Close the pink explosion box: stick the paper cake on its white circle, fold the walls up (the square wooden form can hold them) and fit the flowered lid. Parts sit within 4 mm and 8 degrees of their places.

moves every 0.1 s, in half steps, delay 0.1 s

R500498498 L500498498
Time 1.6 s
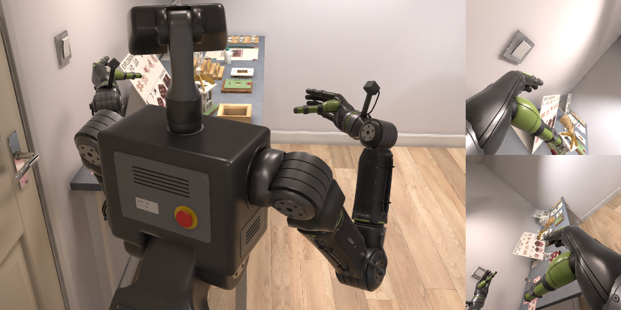C528 R543613532407502537537497593096t515488623i521606624m504606625r487607622l472604602e568679452 L416609590540507591587528459096t515512623i521394624m504394625r487393622l472396602e426685511

E492502
E472506
E442512
E410518
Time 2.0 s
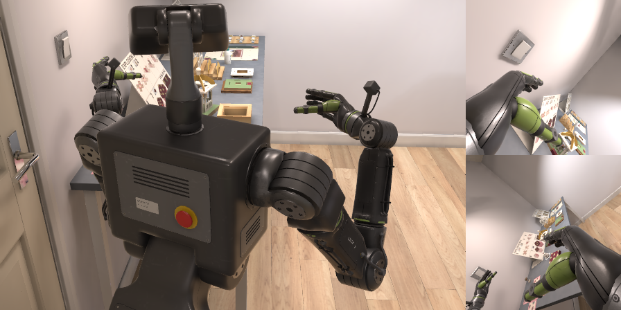C528 R543613532407502537537498593096t515488623i521606624m504606625r487607622l472604602e568678452 L416609590540507591587528459096t515512623i521394624m504394625r487393622l472396602e426685511

E382524
E362528
E350531
E348531
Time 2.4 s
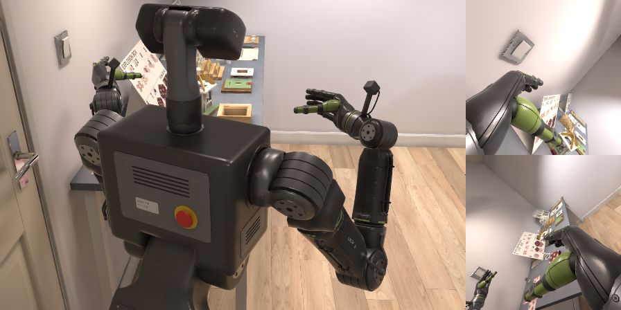C528 R543613532407502537537498593096t515488623i521606624m504606625r487607622l472604602e568678452 L416609590540507591587528459096t515512623i521394624m504394625r487393622l472396602e426685511

E357529
E375526
E401520
E435514
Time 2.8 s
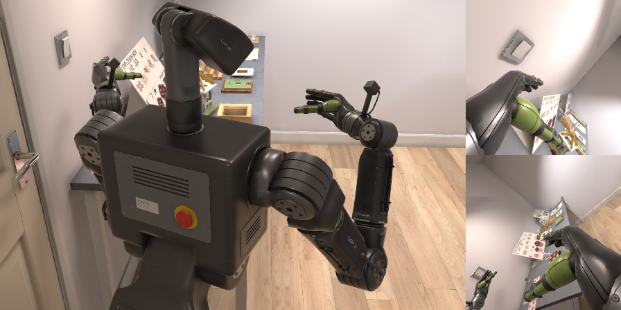C528 R543613532407502537537498593096t515488623i521606624m504606625r487607622l472604602e568678452 L416609590540507591587528459096t515512623i521394624m504394625r487393622l472396602e426685511

hold
R499498497
hold
hold
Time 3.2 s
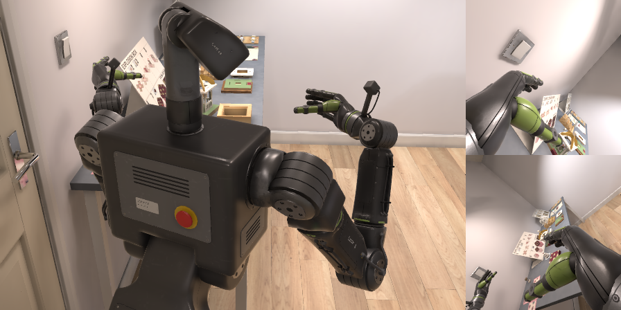C528 R543613532407502537537498593096t515488623i521606624m504606625r487607622l472604602e568678452 L416609590540507591587528459096t515512623i521394624m504394625r487393622l472396602e426685511

hold
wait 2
B501498502
B504491509
B507482520
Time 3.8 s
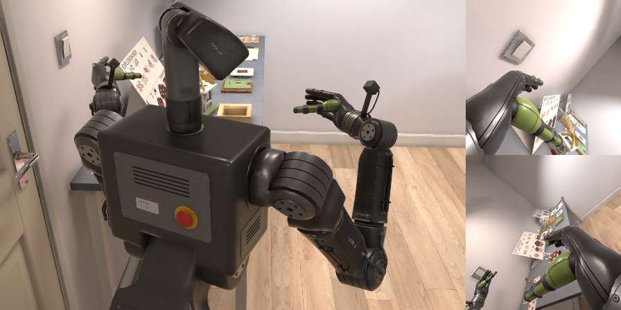C528 R543613532407502537537497593096t515488623i521606624m504606625r487607622l472604602e568679452 L415609590540507591587527460096t515512623i521394624m504394625r487393622l472396602e427685511

B511473530
B516465539
B520457547
B522451553
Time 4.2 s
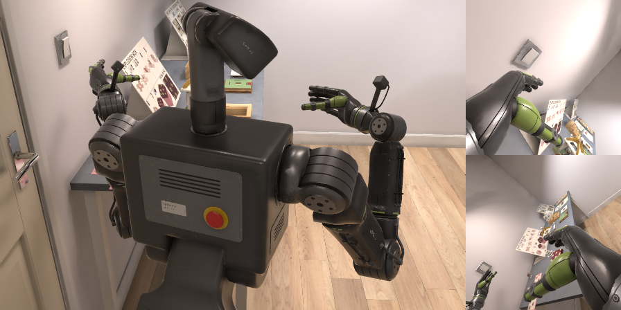C528 R548613538404502527527497596096t515488623i521606624m504606625r487607622l472604602e579679459 L415609582530507595591528469096t515512623i521394624m504394625r487393622l472396602e433685506

B524447559
B527443563
B528441566
B528440566
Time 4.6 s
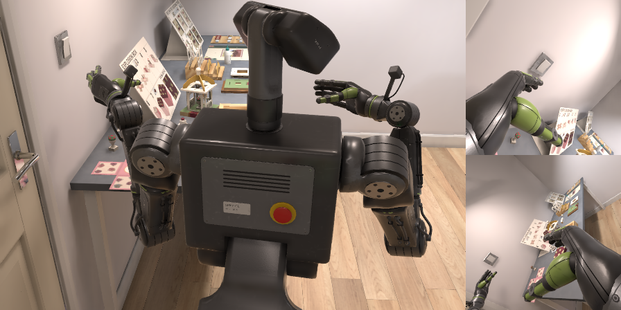C528 R557613550400502509509497600096t515488623i521606624m504606625r487607622l472604602e601679478 L418609569512507599595527486096t515512623i521394624m504394625r487393622l472396602e449685498

B528440566
B527443564
B525447559
B522452554
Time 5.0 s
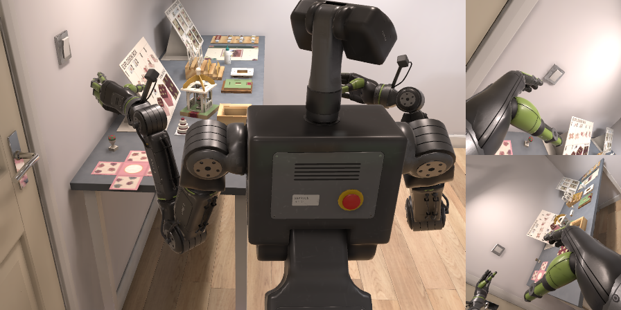C528 R563613566401501488488497599096t515488623i521606624m504606625r487607622l472604602e620678503 L423609556492507599596528506096t515512623i521394624m504394625r487393622l472396602e467685492

B519458548
B515465539
L494500494 B512472530
B508481520
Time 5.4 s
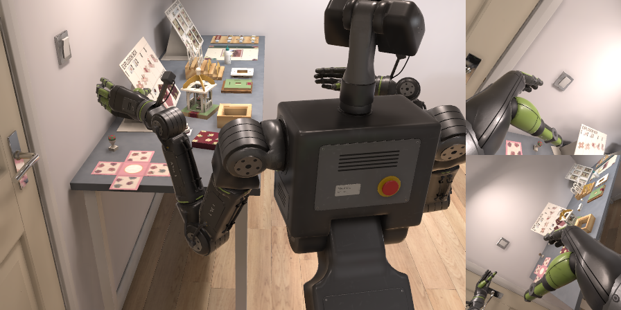C528 R565613577403502475475498597096t515488623i521606624m504606625r487607622l472604602e631678524 L428609548479507597594528519096t515512623i521394624m504394625r487393622l472396602e481685490

B504491510
B501497505
B501498509
B502497519
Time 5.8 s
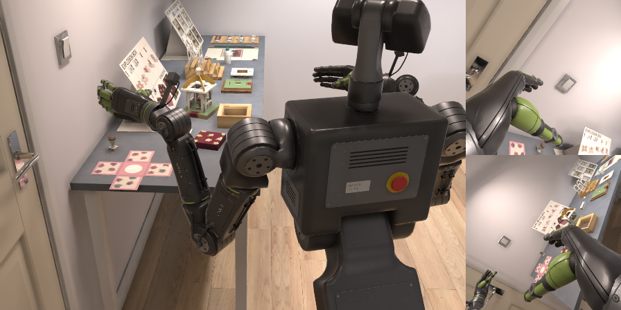C528 R564613578404502472472497596096t515488623i521606624m504606625r487607622l472604602e634678530 L428609545475507597594527522096t515512623i521394624m504394625r487393622l472396602e485685490

B503494530
B504492539
B506490547
B507489555
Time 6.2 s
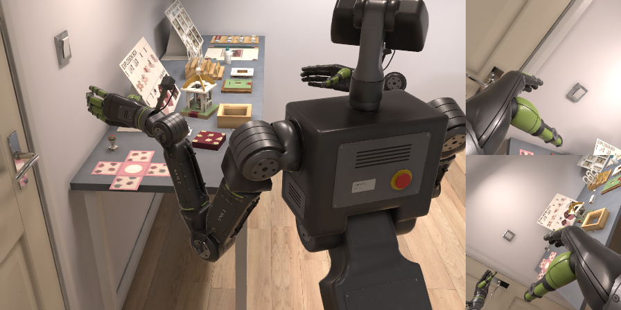C528 R556613580407502462462498593096t515488623i521606624m504606625r487607622l472604602e630679538 L423609534466507594591528531096t515512623i521394624m504394625r487393622l472396602e486685485

B508488562
B508487568
B509486573
B509485576
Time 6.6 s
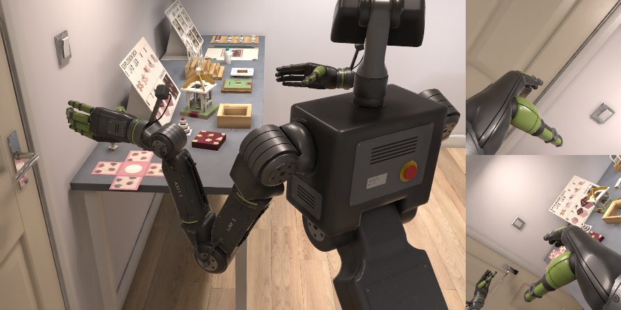C528 R538613581417502445445498583096t515488623i521606624m504606625r487607622l472604602e620678553 L418609509448507585583527548096t515512623i521394624m504394625r487393622l472396602e488685475

B510485578
B510485579
B510484579
B509485576
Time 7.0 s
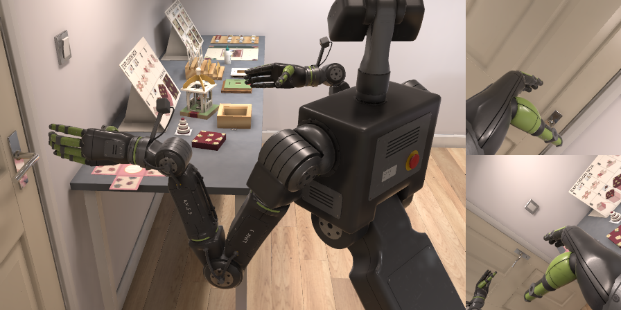C528 R517613577432502426426498567096t515488623i521606624m504606625r487607622l472604602e603678570 L417609479429507570569528567096t515512623i521394624m504394625r487393622l472396602e494685462

B509486573
B509486569
B508487564
B507489559
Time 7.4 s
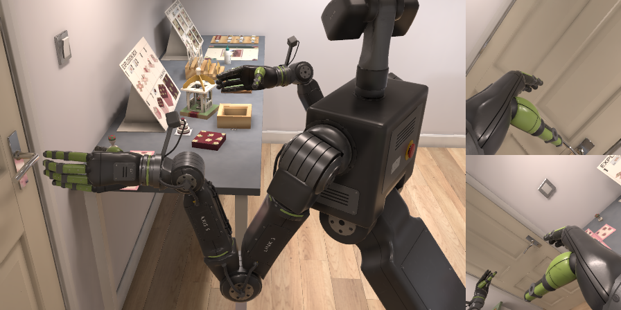C528 R499613570450502413413498549096t515488623i521606624m504606625r487607622l472604602e585678582 L424609451415507553552528581096t515512623i521394624m504394625r487393622l472396602e502685452

B506490551
B505491543
B504493534
B503495524
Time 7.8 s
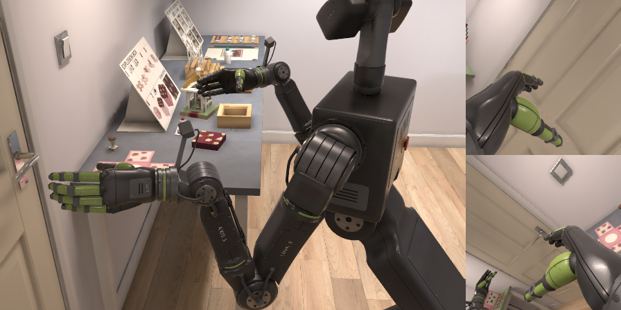C528 R488613562464502407407498536096t515488623i521606624m504606625r487607622l472604602e570678587 L431609434408507539540528588096t515512623i521394624m504394625r487393622l472396602e510685446

B502497515
hold
hold
hold
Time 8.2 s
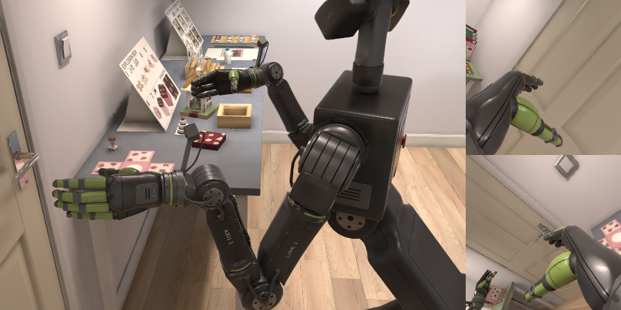C528 R486613560468502405405498532096t515488623i521606624m504606625r487607622l472604602e565678588 L434609430407507536536528589096t515512623i521394624m504394625r487393622l472396602e512685444

hold
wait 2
Rr500498500
Ri501500500m501500500r500475500l501490505
Ri502500500m502500500r501445484l504460505
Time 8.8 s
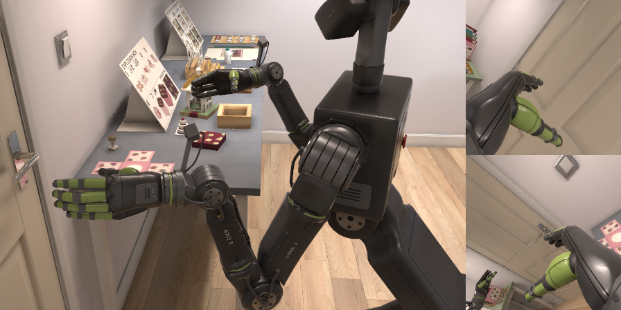C528 R486613560467502405405498533096t515488623i521606624m504606625r487606622l472604602e565679588 L433609430407507536536528589096t515512623i521394624m504394625r487393622l472396602e512685444

Ri502500500r502442458l507438483
Rr502463448l506449456
Rr501489463l503477457
Rr501499485l500498475
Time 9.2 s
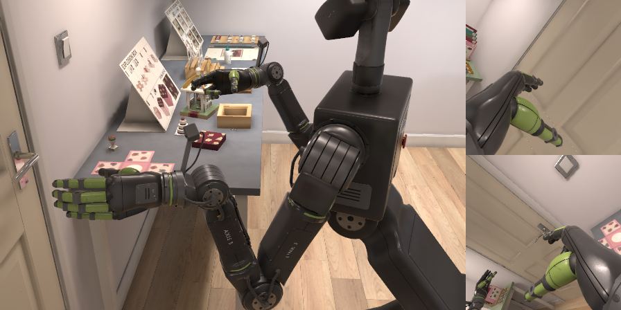C528 R486613560467502405405498533096t515488623i523605624m506606625r489541582l478541586e565679588 L434609430407507536536528589096t515512623i521394624m504394625r487393622l472396602e512685444

Rr501500496l500501494
R502500505t500506501i500492501m500493500l500501496
R499510522502506496500t500510501m500490500r500500499
R494522541506512492500t500508501i501493501m500495500
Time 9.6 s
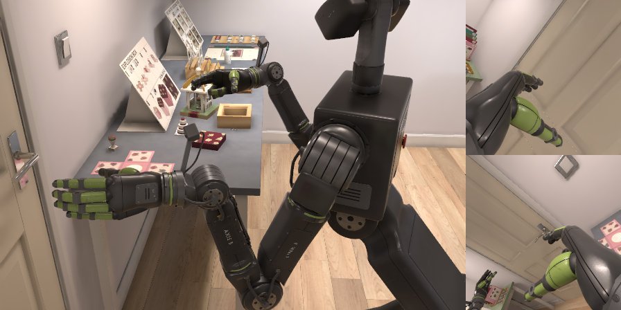C528 R486613561467502405405498532096t515489623i523603625m506605625r490540567l478539562e565678589 L434609430407507536536528589096t515512623i521394624m504394625r487393622l472396602e512685444

R491532562508516488500t500503500i501499500
R490540579509520485500t500510501i500494500m500495500r500500499l501500499
R488544583510522483500t500501500i500501500m501500500r499500500l501500500
R486542582509522485500t500509501i500496501m500495500r500500499l500500499
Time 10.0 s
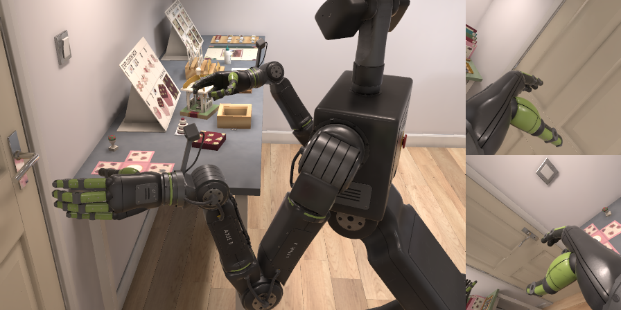C528 R483621574457510410410504544083t515499625i524595626m506598625r490540566l479539559e570677593 L434609430407507536536528589096t515512623i521394624m504394625r487393622l472396602e512685444

R486542582509522485500t500496500i500502500m501500500r500500501l500500501
R486544582512524484500m500499500
R487544580512524484500i500502499m500501500
R487542580510522483500e504488515
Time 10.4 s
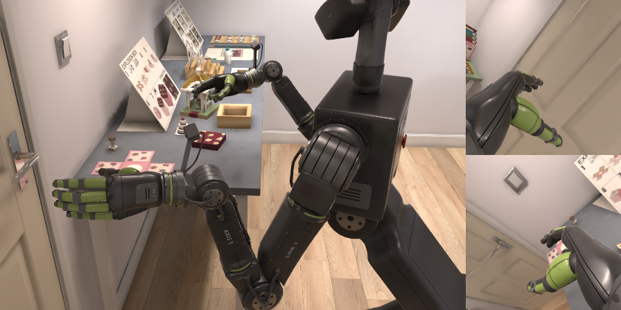C528 R479631593444523420420510559080t515500625i524595626m507595625r490540566l479539560e575674599 L434609430407507536536528589096t515512623i521394624m504394625r487393622l472396602e512685444

R485542579509522485500
R484542581509522485500
R485542579510522483500
R485542579512524484500
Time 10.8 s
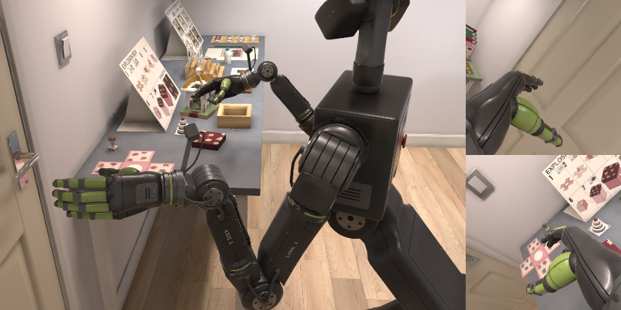C528 R475642611436536432432515572083t515498625i524596625m506596625r490540567l479539560e576672602 L434609430407507536536528589096t515512623i521394624m504394625r487393622l472396602e512685444

R485542579512524484500
R485542579510522483500
R485542579510522483500
R483542578511524485500
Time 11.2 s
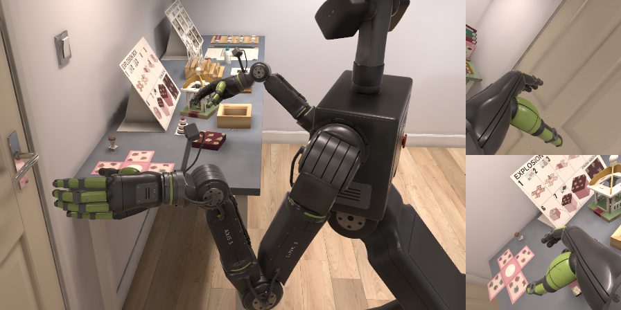C528 R471653630431550447448517584083t515498625i524596625m506596625r490540567l479539560e574668606 L434609430407507536536528589096t515512623i521394624m504394625r487393622l472396602e512685444

R483542578511524485500
R483542578510522483500
R483542578512522484500
R483540574511522485500
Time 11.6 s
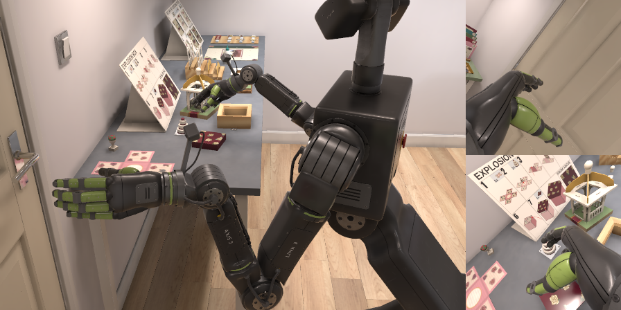C528 R467663649430562463465515592083t515498625i524596625m506596625r490540567l479539560e569663608 L434609430407507536536528589096t515512623i521394624m504394625r487393622l472396602e512685444

R486536564509520486500
R487528551508516488500
R490518535506512492500
R494510522504508495500
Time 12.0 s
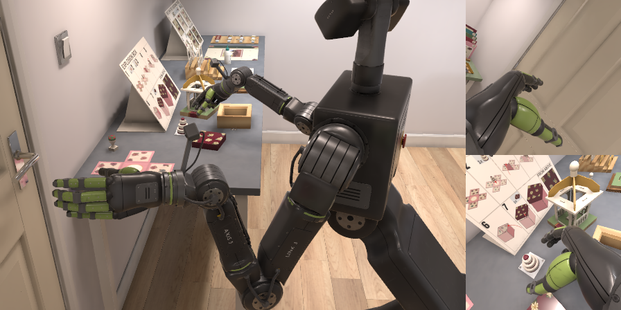C528 R463672665433571477479512597083t515498625i524596625m506596625r490540567l479539560e561658609 L434609430407507536536528589096t515512623i521394624m504394625r487393622l472396602e512685444

R498504510
hold
R501496498502502501500
hold
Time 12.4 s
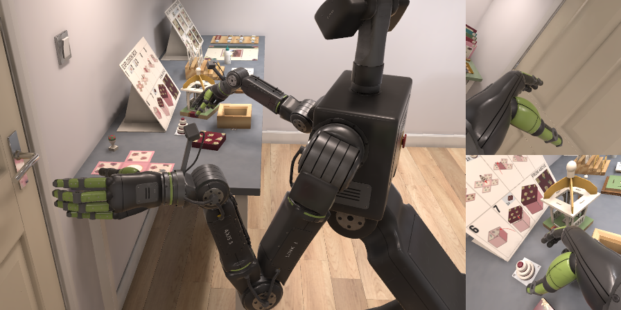C528 R462674668434573480483511598083t515498625i524596625m506596625r490540567l479539560e559657609 L434609430407507536536528589096t515512623i521394624m504394625r487393622l472396602e512685444

R501498498500500500500
hold
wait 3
R502494496
hold
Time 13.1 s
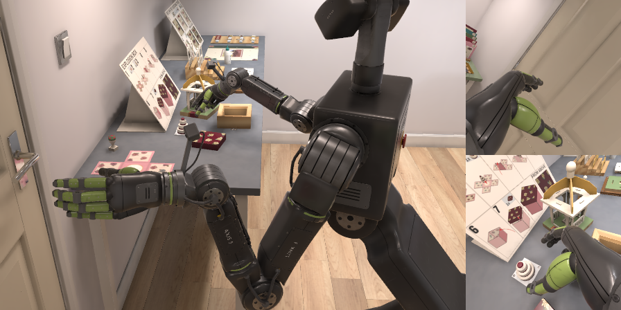C528 R462674668434573481484510598083t515498625i524596625m506596625r490540567l479539560e559657609 L434609430407507536536528589096t515512623i521394624m504394625r487393622l472396602e512685444

hold
R499500497t500499499i500498500m500499500
R485518493t500510499i500489500m500489500
R468538487i500494500
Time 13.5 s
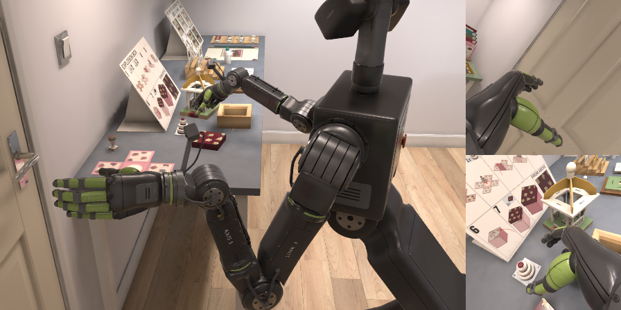C528 R462674668434573481484510598083t515498625i524595625m506596625r490540567l479539560e559657609 L434609430407507536536528589096t515512623i521394624m504394625r487393622l472396602e512685444

R457550482t500505500i500495500m500495500
R455550483t500501500i500498500m500499500r500500499
R464540488t500508500i500494500m500496499r500500498l500500499
R476526491t500501500i500499500m500499500r500500499
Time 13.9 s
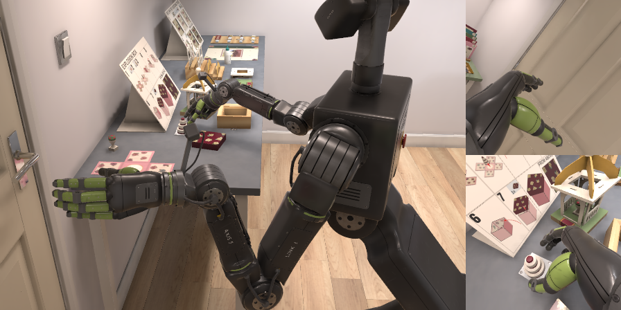C528 R454684665434573481483511598066t515506624i524587625m506587625r490540566l479539560e552657605 L433609430407507536536528589096t515512623i521394624m504394625r487393622l472396602e512685444

R489514495t500511500i500494500m500494499r500500499l500500498
R495504496t500498500i500501500m500501500r500500501l501500500
hold
Rl500500501
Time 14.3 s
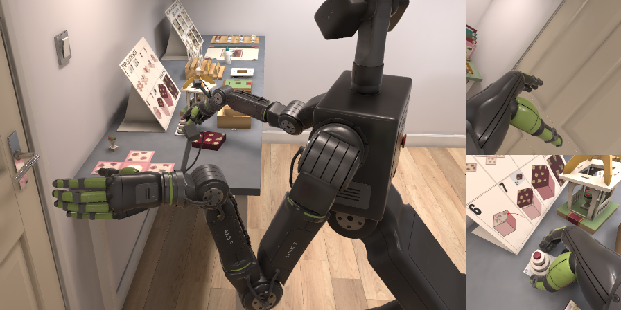C528 R450689664434573481484511598054t515514624i524582625m506582625r490540565l479539559e548656603 L434609430407507536536528589096t515512623i521394624m504394625r487393622l472396602e512685444

hold
hold
R504496502t500507500i500494500m500494500
R503496503t500513500i500488500m500488500
Rt500512500i500488500m500488500
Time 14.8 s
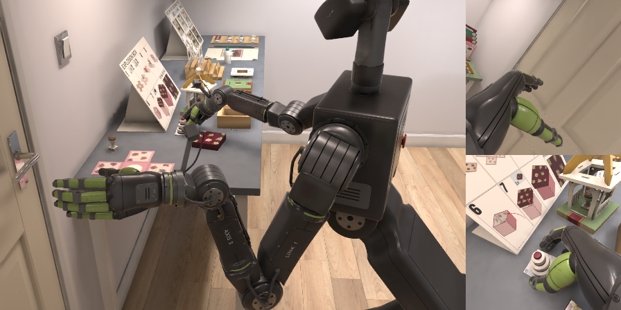C528 R450689664434573481484510598054t515512624i524582625m506581625r490540566l478539560e548656603 L434609430407507536536528589096t515512623i521394624m504394625r487393622l472396602e512685444

Rt500511500i500488500m500488500
Rt500499500i499500500m500499500
Rt500503499i500501500m500499499r500500499l501500499
Rt501509498i500499499m500496498r500500497l501500497
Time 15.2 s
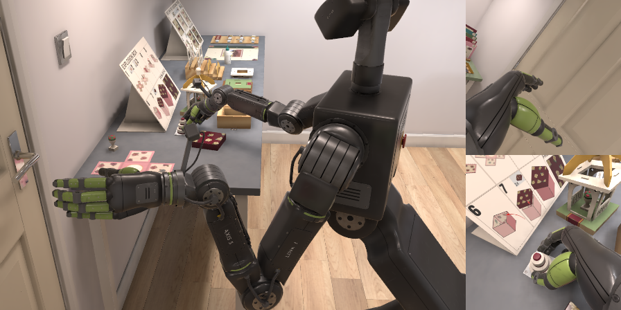C528 R450688664434573481484510598038t515519625i523572625m506574626r490540566l478539560e548655603 L434609430407507536536528589096t515512623i521394624m504394625r487393622l472396602e512685444

R503494499t501513498i500495499m500494498
R503474499t501511498r500500497l501500497
R500452496t500512498i499495499m500490498r500500497l501500497
R488440473m500489498r500500497
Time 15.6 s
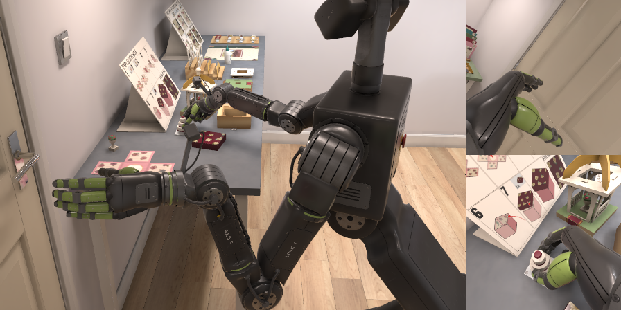C528 R450685664434573481484510598034t516523624i523569625m506575625r490540563l479539556e548655604 L434609430407507536536528589096t515512623i521394624m504394625r487393622l472396602e512685444

R475444444r500500497l500500498
R465468424t499512497r500500497l500500498
R458488414
R456498409
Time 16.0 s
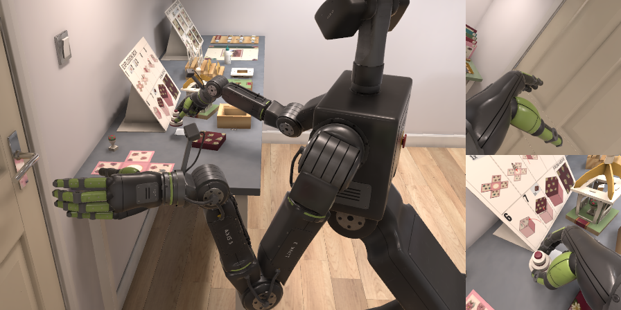C528 R444676651434573481484510598033t516523624i523567624m507574626r491540559l479539553e546657601 L434609430407507536536528589096t515512623i521394624m504394625r487393622l472396602e512685444

R457498407i500497500r500501498l500501499e478514466
R459498408
R460498411
R458500410m499489497r499501499l500501499e473502468
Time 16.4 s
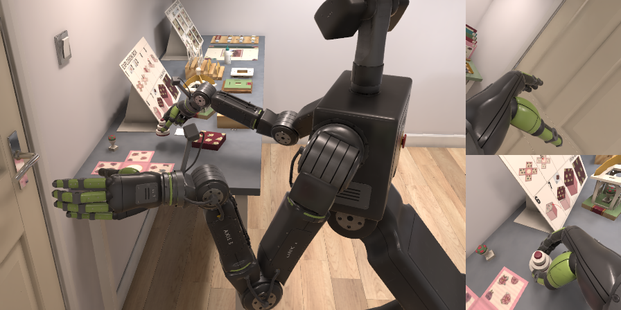C528 R434676631434573481484511598033t515523624i523567625m507574626r491540557l479540552e541660593 L433609430407507536536528589096t515512623i521394624m504394625r487393622l472396602e512685444

R458500410e474494475
R460498411e470492466
R460498411r500502499l500501499e466492455
R458500410e465492453
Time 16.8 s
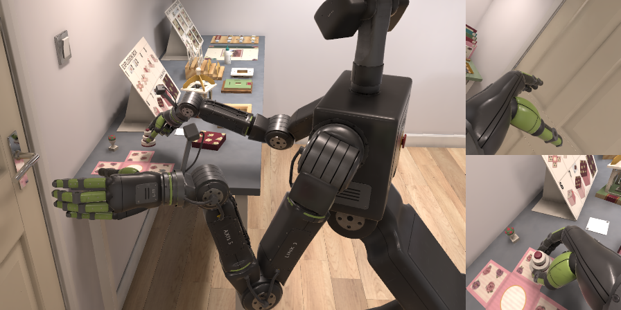C528 R425677611434573481484511598033t515523624i523567625m506573626r490541556l478541551e535660585 L433609430407507536536528589096t515512623i521394624m504394625r487393622l472396602e512685444

R460504415e465488453
R468514430
R480524453
R493532477
